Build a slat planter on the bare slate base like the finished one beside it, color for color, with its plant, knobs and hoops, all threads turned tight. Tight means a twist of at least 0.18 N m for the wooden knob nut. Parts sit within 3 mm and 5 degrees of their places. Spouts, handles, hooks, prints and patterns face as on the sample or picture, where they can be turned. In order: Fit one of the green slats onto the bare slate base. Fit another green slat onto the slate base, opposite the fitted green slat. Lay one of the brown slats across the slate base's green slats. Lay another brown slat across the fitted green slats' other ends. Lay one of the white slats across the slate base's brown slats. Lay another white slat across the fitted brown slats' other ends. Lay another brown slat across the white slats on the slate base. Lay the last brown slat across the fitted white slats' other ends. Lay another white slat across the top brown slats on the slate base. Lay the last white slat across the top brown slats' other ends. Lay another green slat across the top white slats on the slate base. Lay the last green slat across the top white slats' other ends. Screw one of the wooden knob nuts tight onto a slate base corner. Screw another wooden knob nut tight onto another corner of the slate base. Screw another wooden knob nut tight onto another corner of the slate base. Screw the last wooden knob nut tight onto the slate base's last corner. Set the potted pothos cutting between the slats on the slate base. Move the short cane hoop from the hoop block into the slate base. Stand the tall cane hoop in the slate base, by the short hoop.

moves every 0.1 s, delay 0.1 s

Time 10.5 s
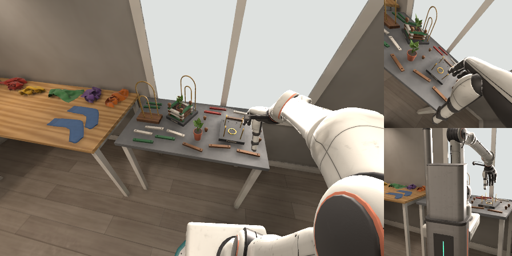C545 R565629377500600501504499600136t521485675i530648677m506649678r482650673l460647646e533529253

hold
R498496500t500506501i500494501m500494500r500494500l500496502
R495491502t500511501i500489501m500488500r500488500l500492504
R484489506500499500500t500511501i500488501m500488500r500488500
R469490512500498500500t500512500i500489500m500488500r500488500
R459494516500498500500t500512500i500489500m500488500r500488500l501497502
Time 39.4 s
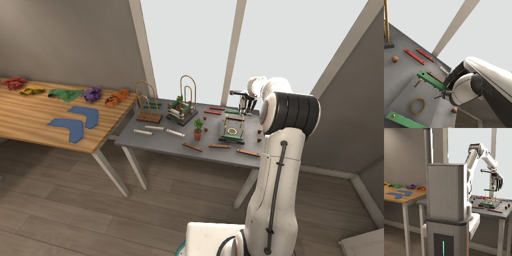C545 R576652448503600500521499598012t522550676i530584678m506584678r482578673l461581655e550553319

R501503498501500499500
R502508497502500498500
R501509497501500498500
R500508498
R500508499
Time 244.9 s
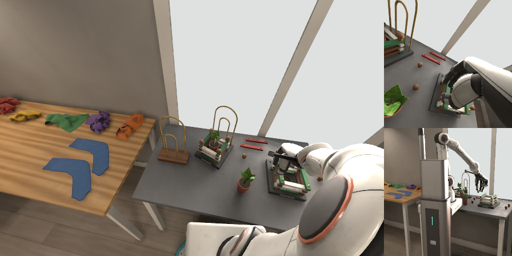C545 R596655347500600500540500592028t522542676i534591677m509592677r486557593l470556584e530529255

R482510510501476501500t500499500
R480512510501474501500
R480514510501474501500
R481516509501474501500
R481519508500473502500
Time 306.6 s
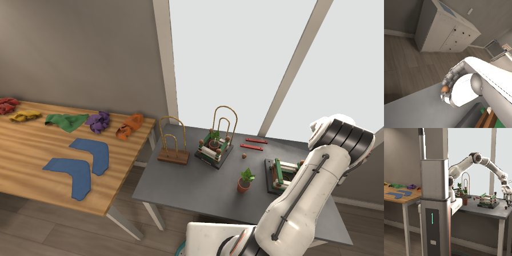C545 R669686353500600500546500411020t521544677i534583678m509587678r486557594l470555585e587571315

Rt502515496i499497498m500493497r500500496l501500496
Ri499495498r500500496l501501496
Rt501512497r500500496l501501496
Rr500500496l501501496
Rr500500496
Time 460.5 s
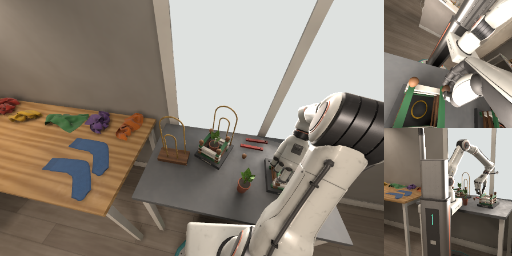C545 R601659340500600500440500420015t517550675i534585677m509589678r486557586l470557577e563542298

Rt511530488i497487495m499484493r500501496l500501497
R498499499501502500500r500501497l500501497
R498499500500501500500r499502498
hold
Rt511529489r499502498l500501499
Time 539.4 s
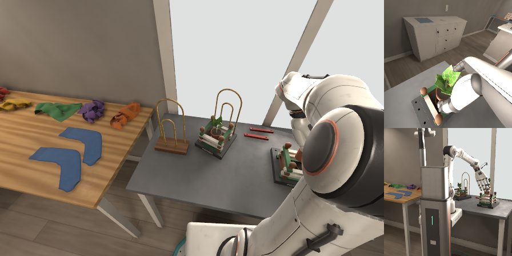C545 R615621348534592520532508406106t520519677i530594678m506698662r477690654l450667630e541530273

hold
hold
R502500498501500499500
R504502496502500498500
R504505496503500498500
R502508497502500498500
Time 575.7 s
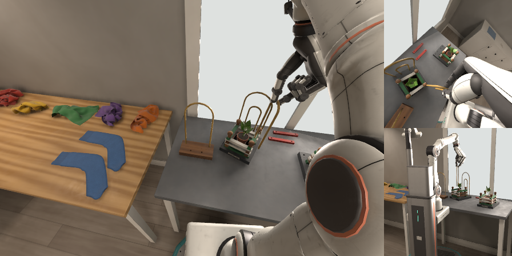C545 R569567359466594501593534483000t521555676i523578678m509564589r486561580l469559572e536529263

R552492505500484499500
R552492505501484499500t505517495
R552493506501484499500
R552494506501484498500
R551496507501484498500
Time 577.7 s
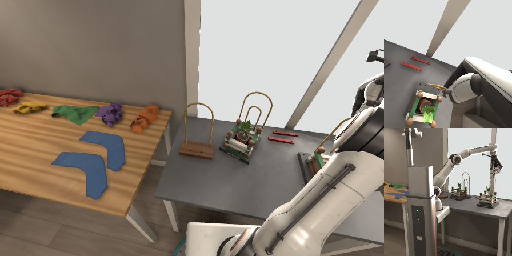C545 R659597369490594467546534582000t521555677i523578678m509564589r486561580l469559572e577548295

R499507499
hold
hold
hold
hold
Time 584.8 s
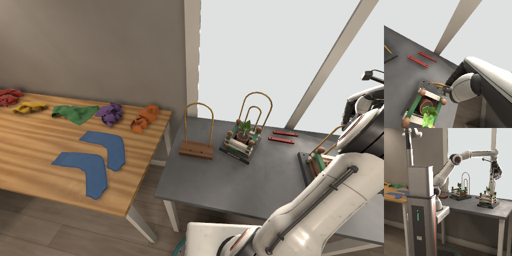C545 R659609367490593465533537587000t522559676i524574677m509562597r486558587l470557578e578548294

R500498500m500500496l500501497
R500498500m500500496r499501496l500501497
R500498499m500501496l500501497
R500498499i502487495r499501497
Rm500502498r500502498l500501498
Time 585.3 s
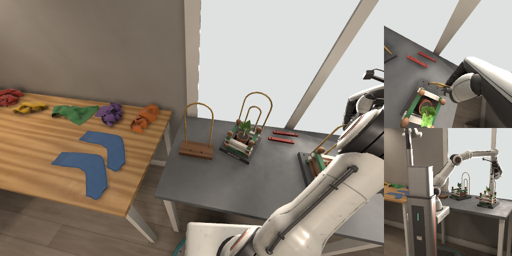C545 R659608367490593465533536587000t522559676i524574677m509563591r486559581l469559573e579549295

Rt501513495
R499499499i503486495m500501499
Rt501514495
Ri503485494
hold
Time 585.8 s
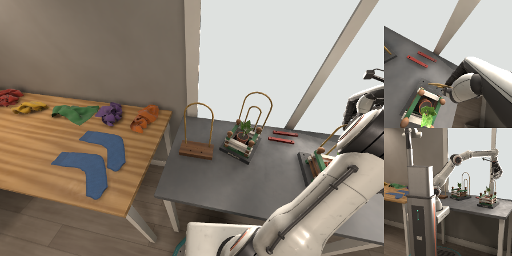C545 R659608367490593465533536587000t522559676i525574678m509564589r486561579l469560572e579549295

hold
R499499499
R499499499500501500500
R499499498500502500500
R499499497500502499500
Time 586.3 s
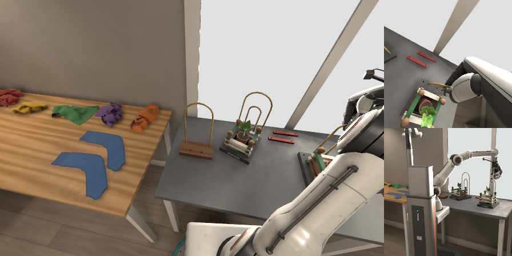C545 R659608367489593465534537587000t522559676i525574677m509564589r486561579l469560572e579549295

R498499496500502499500
R498498496500503500500
R498498496500503500500
R498499495500504500500
R498500495500504500500
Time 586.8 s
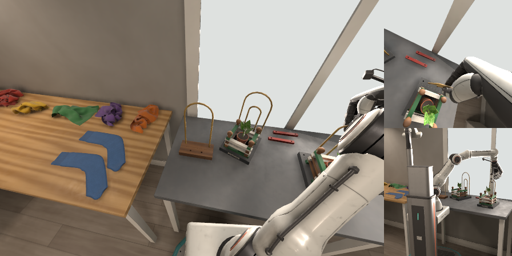C545 R659608366488593465538537585000t522559676i525574677m509564589r486561579l469560572e578547294

R498500495500504500500
R498500496500503500500
R499500497500502499500
R499501497500502499500
R498501498
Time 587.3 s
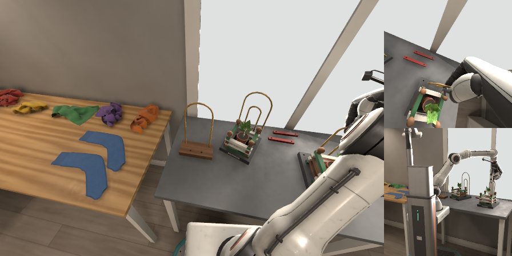C545 R659609364486593466544536582000t522559676i525574677m509564589r486561579l469560572e576546292

R499502498500501500500
R499502499
R499502499
hold
R499500499
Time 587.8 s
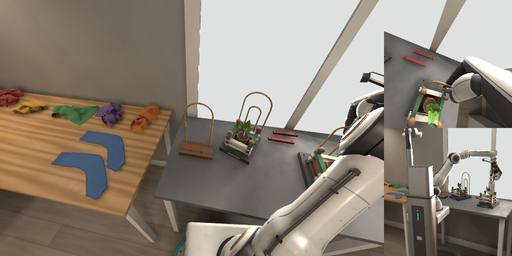C545 R659611363485593466545537581000t522559676i525574678m509564589r486561579l469560572e576545292

R499500499t501515495
hold
Ri502485494
Rt500511496i501488496m500500498r499501498l500501499
Rt500503499i500496499m500501496r500501497l500501498
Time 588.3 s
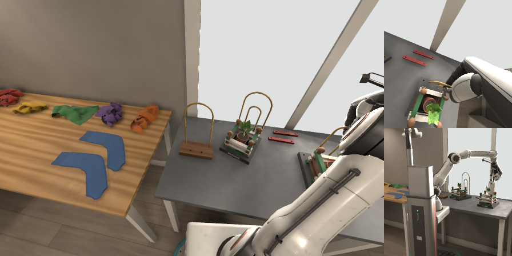C545 R659611363486593466545536581000t522559676i525574678m509564589r486561579l469560572e576545292

Rt499499500i499499500m500500499r500501499l501500500
Rt500500499i500499499m500499504r500499503l501498503
Rm500498507r500498506l501497505
Rm500498507r500498505l501498505
Rm500499505r500499504
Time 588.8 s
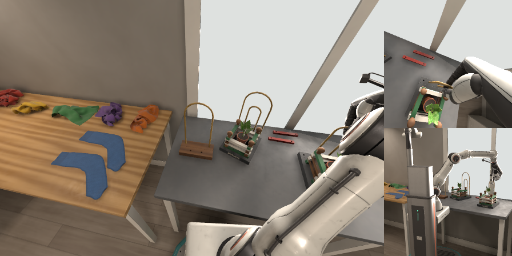C545 R659611363486593466545536581000t522557676i524575678m509563591r486560581l469558574e576545292

Rl501500502
Rm500500502
Rt500499500i500501500m500500502r500499502l500499502
Rt500495501i500505501m500498505r500498504l501498504
Rt500492501i499509501m500498506r500497505l501499506
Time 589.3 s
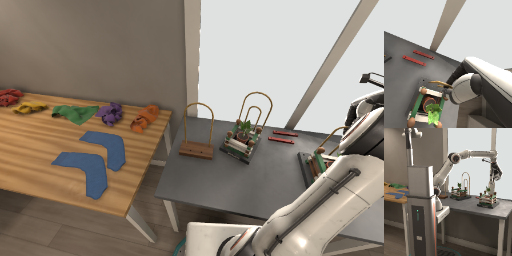C545 R659611363486593466545536581000t522556675i524576678m509562597r486558586l469557578e576545292

Rt500493501i499509501m500498506r500498505l501499506
Rm500500503r500500503l500500503
Ri499502500m500501503r500500502l500500502
Rr500501502
hold
R498497500501498500500
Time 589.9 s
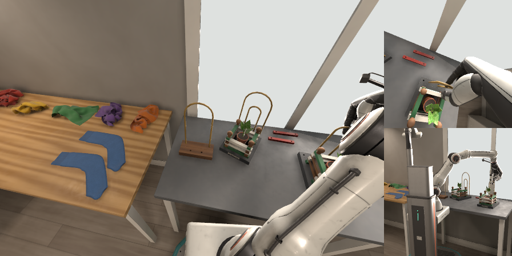C545 R659611363486593466545536581003t521548677i522585679m509561604r486556592l469556584e576545292

R498494500501495500500
R498492500502493500500
R497492501502492501500
R496492501502492501500
R497493501502492501500
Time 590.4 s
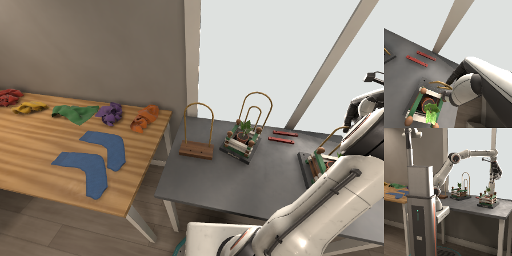C545 R658609364488594467538535586003t522548677i522585678m509561605r486557593l470556585e576545291

R497493501502492501500
R498493501502493501500
R498495500
R498498499500499500500
hold
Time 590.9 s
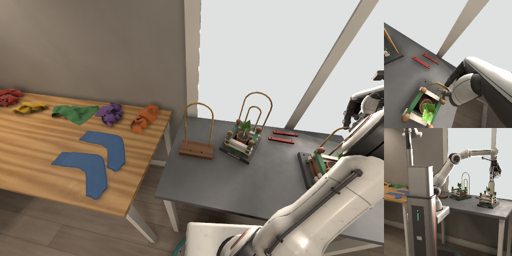C545 R657605365491595469525532591003t522548677i522585678m509561605r486557593l470556585e577546291

hold
Rt500502500i500498500
Rt500505500i501495500
Ri501495500
Rt500505500i501495500
Rt500504500i501495500
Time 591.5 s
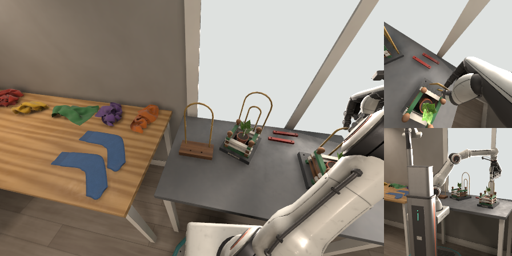C545 R657605365492595468525533591000t522552677i523581679m509561605r486557593l470556585e577546291

Rt500501499i500497499
Rt501507497i501491496m500501498r500500498l501500498
Rt501514495i502485494m500499495r500500496l501500496
Rt502518494i503483494m500499495r500500496
Ri503484494m500500495r500500496l501501496
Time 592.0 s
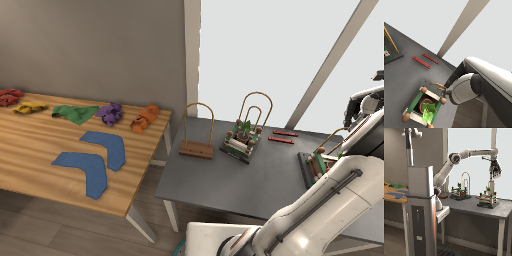C545 R657605365492595468525533591000t522554676i523578678m509562603r486557592l470556583e577546291

Rm500500495r500500496l501501496
Rm500500496r500500496
Rm500500496r500501496l500501497
Rt502514495i502487495m500500497r500500497
Rt501506498i501494498m500500499r499500500l500500499
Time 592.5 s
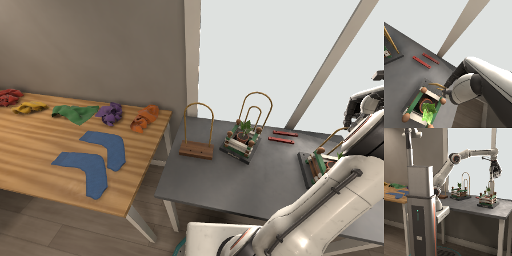C545 R657605365492595468525533591000t521554676i524577678m509561596r486557585l470557577e577546291

Rt500499500i500501500m500500502r500500502l500499502
hold
Rt500498500i500501500
Rt500498500i500502500l501500500
Rt500497500
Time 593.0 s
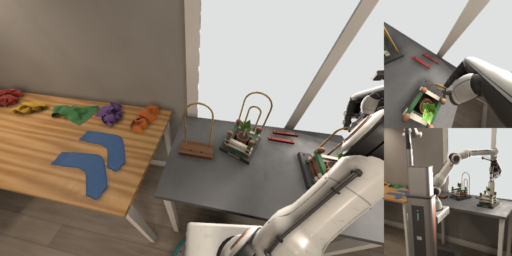C545 R657605365492595468525533591000t521552676i523580678m509561597r487557586l469557578e577546291

Ri499502500
Rt500499500i499503500m500500503r500500503l500500502
Rm500499504
Rt500499500m499500506r499501505l500499502
Rm499500503r499500503l500500502
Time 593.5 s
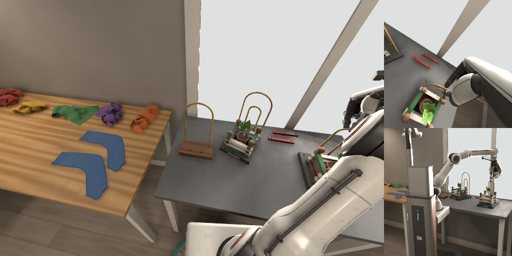C545 R657605365492595468525533591001t521550676i523583678m509561599r487557588l470557580e577546291

Rm500500503r499500503l500500502
R499498500m500501503r500500503l500500502
R498497501l500500502
R497497500
Rl501499502
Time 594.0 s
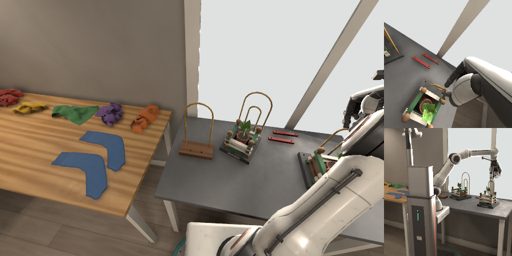C545 R657605365492595469525533591002t521549676i523584678m509561604r486557593l469556583e577546291

hold
hold
Rt500503500i500496500
Ri500495500
Rt500504500i500495500
Rt500503500i501495500
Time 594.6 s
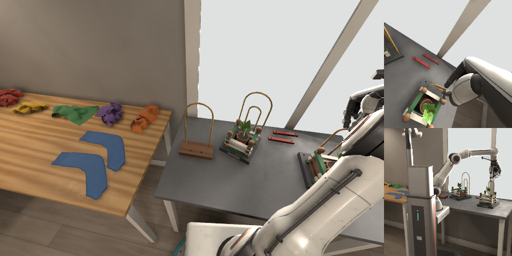C545 R657605365492595468525533591000t521551676i523581678m509562605r486557594l470555585e577546291

Rt500503500i501495500
Rt501503499i501495498r500500499l500500499
Rt501510497i502490496m500500496r500500496l500501497
Rt502517494i503484493l501501496
Rm500500495r500500496l501501496
